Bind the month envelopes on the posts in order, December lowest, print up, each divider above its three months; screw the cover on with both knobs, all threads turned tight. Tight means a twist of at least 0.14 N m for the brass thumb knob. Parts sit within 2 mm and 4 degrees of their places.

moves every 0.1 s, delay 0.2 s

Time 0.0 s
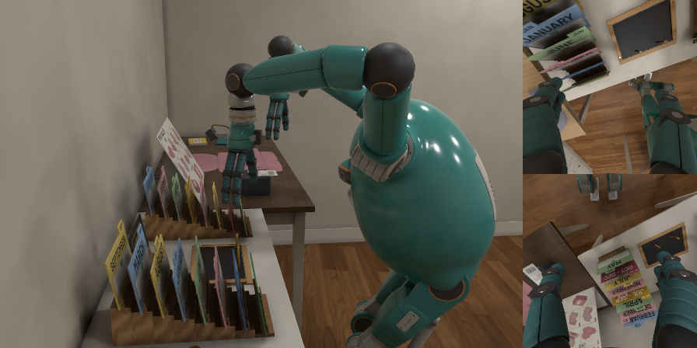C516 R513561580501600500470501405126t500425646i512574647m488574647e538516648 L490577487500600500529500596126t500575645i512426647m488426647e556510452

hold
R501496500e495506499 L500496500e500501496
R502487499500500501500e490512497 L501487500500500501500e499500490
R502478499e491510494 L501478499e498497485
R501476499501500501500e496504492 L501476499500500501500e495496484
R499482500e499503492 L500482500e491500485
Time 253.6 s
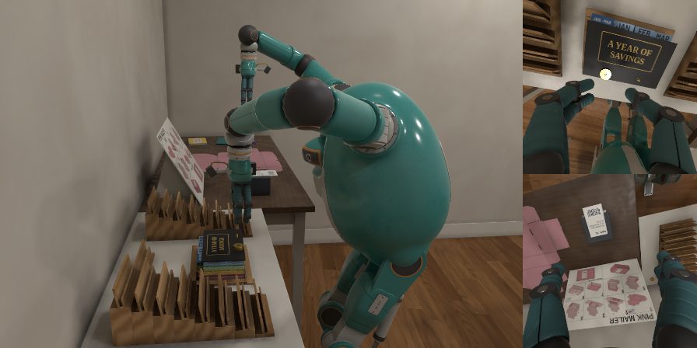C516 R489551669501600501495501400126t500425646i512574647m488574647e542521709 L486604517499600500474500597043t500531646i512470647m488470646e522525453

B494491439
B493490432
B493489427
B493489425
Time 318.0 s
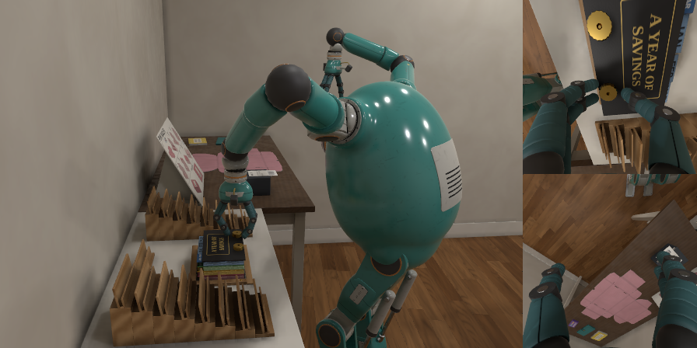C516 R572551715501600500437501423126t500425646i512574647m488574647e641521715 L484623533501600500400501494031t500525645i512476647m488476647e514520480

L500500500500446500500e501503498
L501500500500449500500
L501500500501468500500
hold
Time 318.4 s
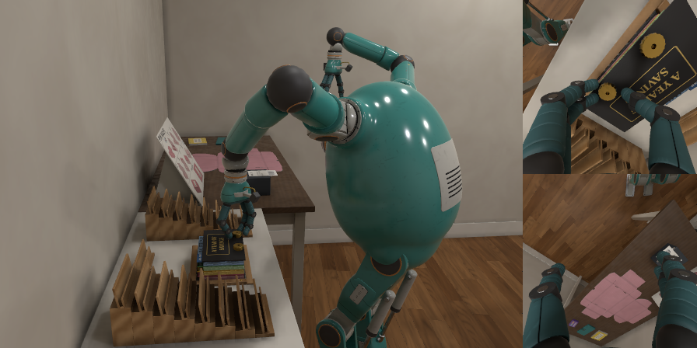C516 R572551715501600500437501423126t500425646i512574647m488574647e641521715 L484623532500600500436500423031t500525645i512476647m488476647e515521480

hold
L500500500500500500500
hold
Lt500496500i500505500m500504500
L500501500499502500500t500495500i500506500m500505500
L500501500499504500500i500506500m500505500
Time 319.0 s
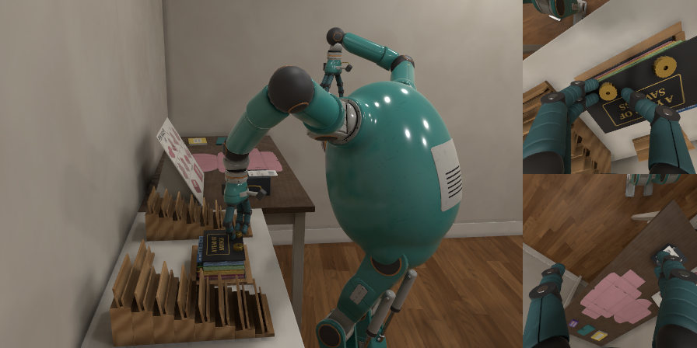C516 R572551715501600500437501423126t500425646i512574647m488574647e641521715 L484623532500600501460501408031t500525645i512476647m488476647e515521480

L500501501499509500500t500495500i500504500m500505500
L500500500500515500500t500498499i500503499m500502499
L499500500500526500500t500495498i500506498m500504498e500501499
L499501500500536500500t500491496i500509496m500507497
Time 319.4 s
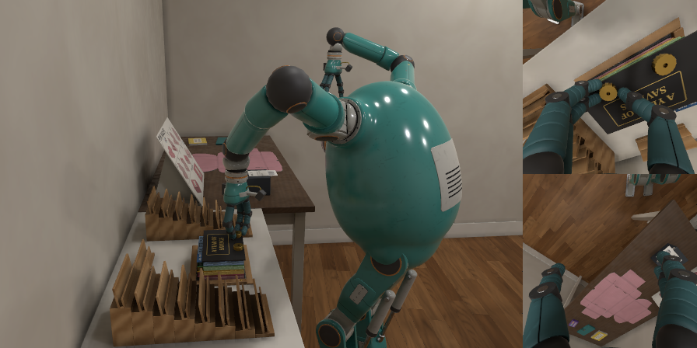C516 R572551715501600500437501423126t500425646i512574647m488574647e641521715 L484623532500600500454500411021t500520645i512481647m488481647e514521480

L499500500500545500500t500491496
L499500500500551500500t500490497i500510497m500508498e499499501
L500500501499554500500t500490497
L500499501499555501500i500510497m500508498
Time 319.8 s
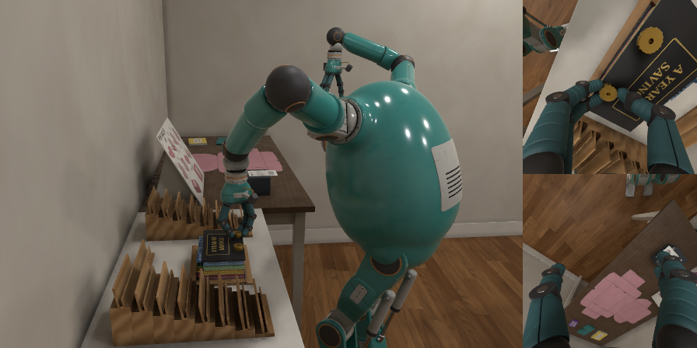C516 R572551715501600500437501423126t500425646i512574647m488574647e641521715 L484624532500600500416500445018t500518644i512483646m488483646e514521480

L500500501500555500500e500499501
L500500501500555500500t500489496
L500500501500555500500m500508497
L501500501500555500500e499499500
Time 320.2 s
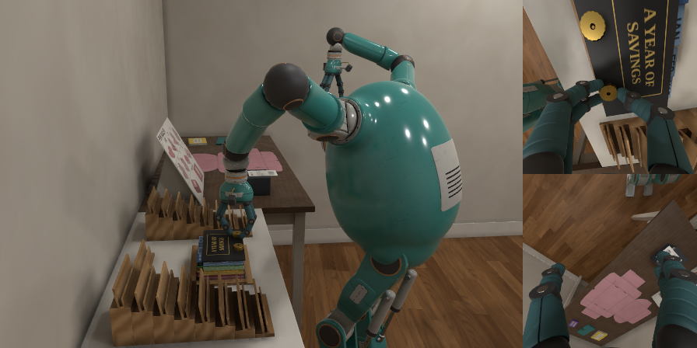C516 R572551715501600500437501423126t500425646i512574647m488574647e641521715 L484624533500600500403500524017t500518645i512483646m488483646e513520481

L501500501500555500500
L501500500500555500500
L501500500500555500500e500498501
L501500500500555500500
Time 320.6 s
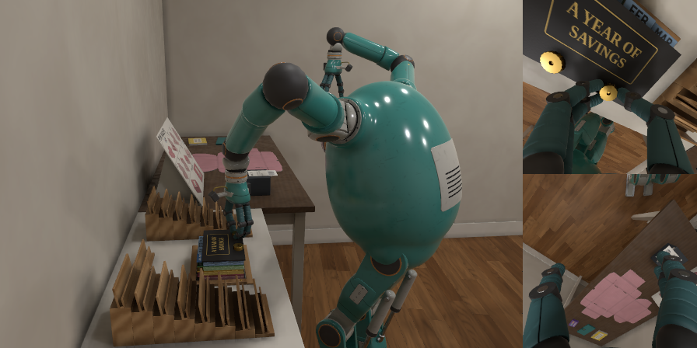C516 R572551715501600500437501423126t500425646i512574647m488574647e641521715 L484624533501600500451501587017t500518645i512483646m488483646e512519481

L501500500500555501500
L501500500500555500500e501499500
L501500500500555500500
L501500500500555500500
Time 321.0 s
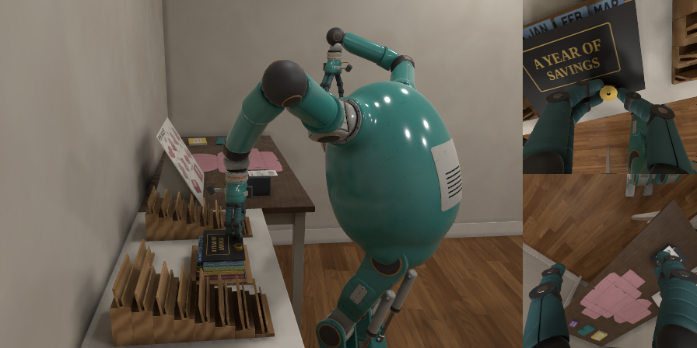C516 R572551715501600500437501423126t500425646i512574647m488574647e641521715 L484624533500600500531500595017t500518645i512483646m488483646e512518482

L500500499500556500500e500499500
L500500500500552500500
L499500501500532500500i500513496m500503499
L499500502500512500500
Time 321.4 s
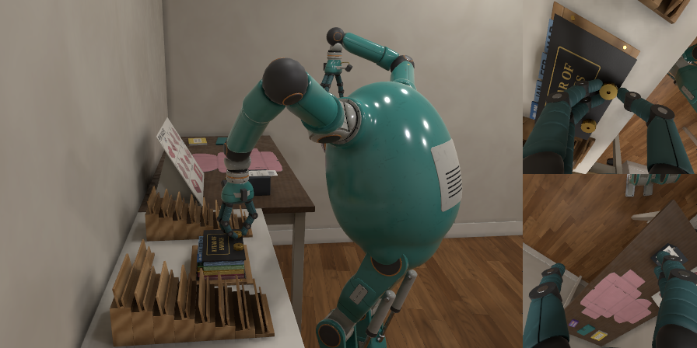C516 R572551715501600500437501423126t500425646i512574647m488574647e641521715 L485624532501600499591500541016t500518645i512481647m488486645e513518482

hold
hold
L499500503501503500500t500487495i500516495m500502500
L499500502501507500500t500482492i500521492m500507498
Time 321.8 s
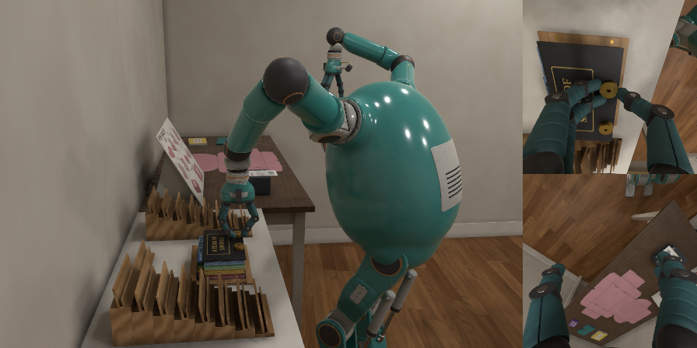C516 R572551715501600500437501423126t500425646i512574647m488574647e641521715 L485623532500600499599500514015t500517645i512481647m488488645e513517482

L499500502500511500500t500481491m500508497
L500500502500513500500t500481491i500522491
L500500502501514500500
L499500501501514500500i500523491m500505498
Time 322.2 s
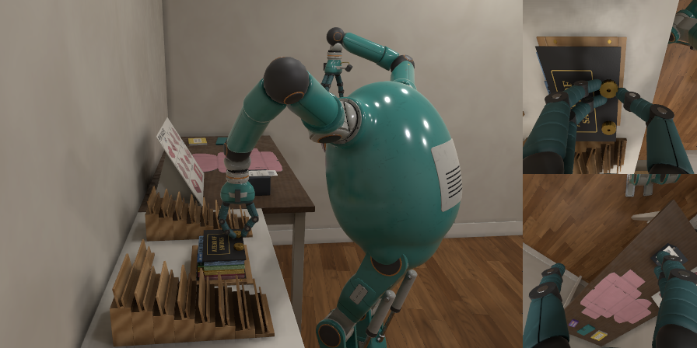C516 R572551715501600500437501423126t500425646i512574647m488574647e641521715 L485623532500600499600500505014t500517644i512481647m488489645e513517482

L500500502500510500500
L500500502
hold
hold
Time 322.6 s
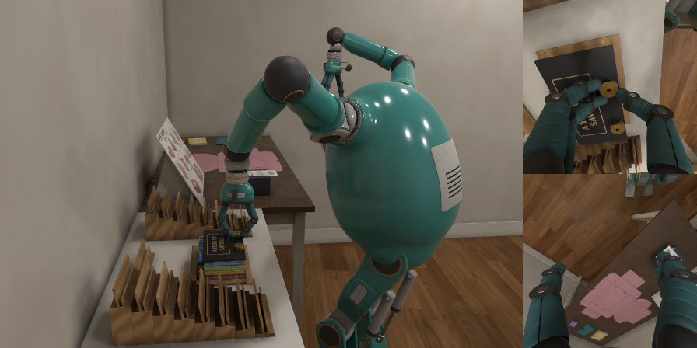C516 R572551715501600500437501423126t500425646i512574647m488574647e641521715 L485623532500600500599500487014t500516644i512481647m488490645e513516483

L500500502500499500500t500490496i500512496m500502499
L500499502500498500500t500501500i500501500m500500501
Lt500502500i500499500m500498500
Lt500502500i500498500m500497500
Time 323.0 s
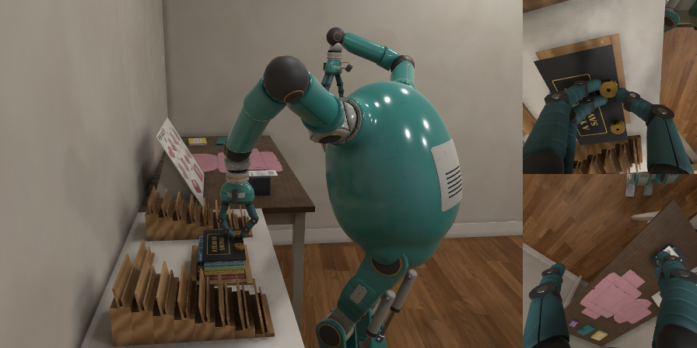C516 R572551715501600500437501423126t500425646i512574647m488574647e641521715 L485623532500600499599500488015t500517644i512480647m488489645e513516483

Lt500503500i500497500m500496500
Lt500508500i500492499m500488500
Lt500511501i500492500m500482501
hold
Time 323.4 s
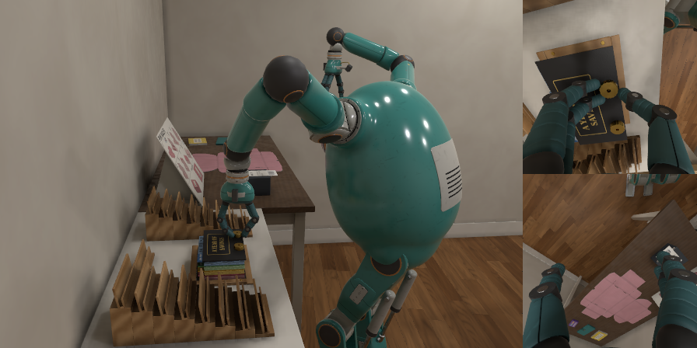C516 R572551715501600500437501423126t500425646i512574647m488574647e641521715 L485623532500600499599500488022t500521645i512477647m488485645e513516483

Li500497500m500492501
hold
L499495500
L498487499e511500495
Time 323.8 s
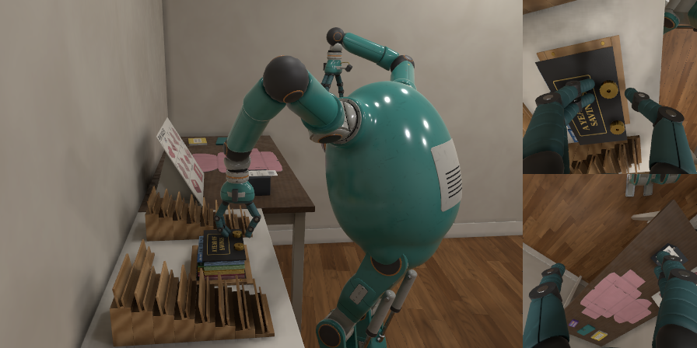C516 R572551715501600500437501423126t500425646i512574647m488574647e641521715 L485623532500600500599500488043t500530646i512470647m488470646e513516483

L493477499e516499493
L487469498e517498494
L483463497e516499495
L483459497
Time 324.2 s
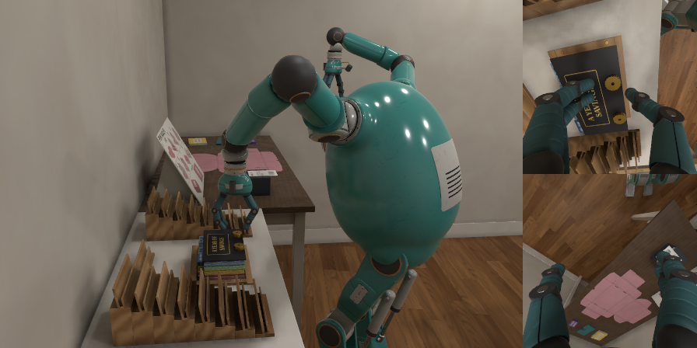C516 R572551715501600500437501423126t500425646i512574647m488574647e641521715 L482616532500600500599500488043t500531646i512470647m488470647e517516481

L484458498
L487460499
L490465499
L492474499
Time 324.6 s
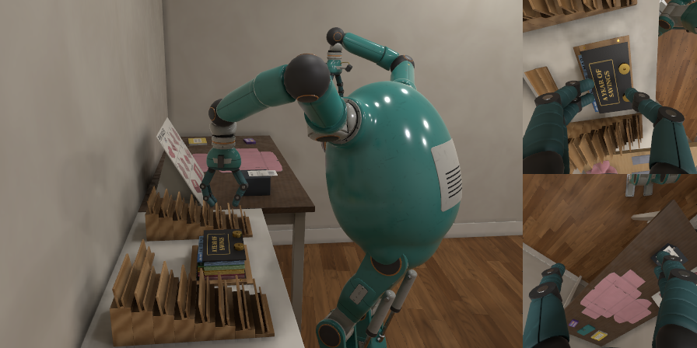C516 R572551715501600500437501423126t500425646i512574647m488574647e641521715 L475598531500600500599500488043t500531646i512470647m488470647e523515479

L495485499e499503499
L498494500
hold
hold
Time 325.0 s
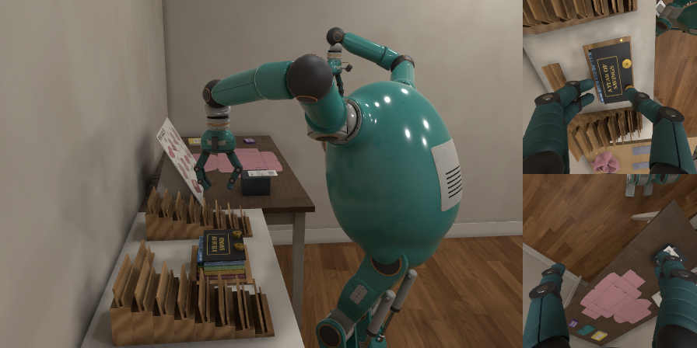C516 R572551715501600500437501423126t500425646i512574647m488574647e641521715 L472588530500600500599500488043t500531646i512470647m488470647e524516479

hold
hold
hold
hold
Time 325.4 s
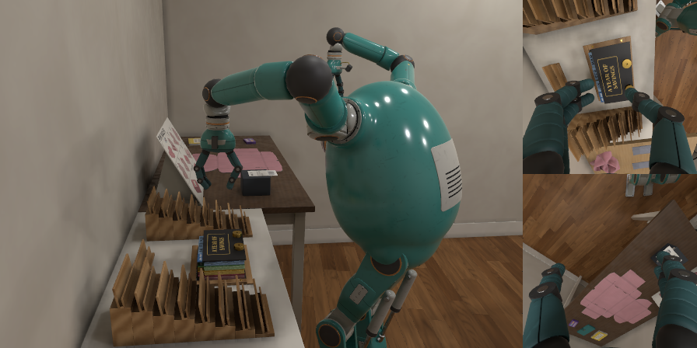C516 R572551715501600500437501423126t500425646i512574647m488574647e641521715 L472588530500600500599500488043t500531646i512470647m488470647e524516479

hold
hold
hold
hold
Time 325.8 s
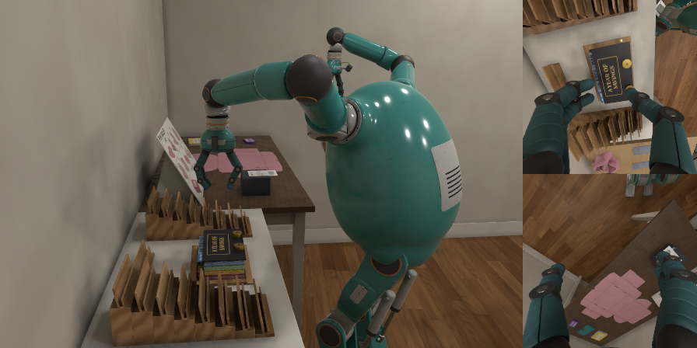C516 R572551715501600500437501423126t500425646i512574647m488574647e641521715 L472588530500600500599500488043t500531646i512470647m488470647e524516479

done
